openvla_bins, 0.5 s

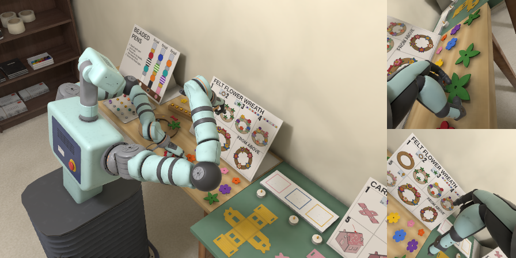R 79 -43 1392, 0 75 66, 77 -43 48, 61, tips 13 -11 103, 13 89 104, 5 37 63. L -70 153 1697, 7 75 66, -98 -5 17, 18, tips 13 -16 90, 14 -58 92, 5 -36 60. Base. Camera 1253, 0 -75 -66

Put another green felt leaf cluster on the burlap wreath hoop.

128 128 128 128 128 128 192 128 128 128 128 128 128 128 128 128 119 65 122 128 130 130 51 128 128 128 128 129 128 128 128 127 128 128 128
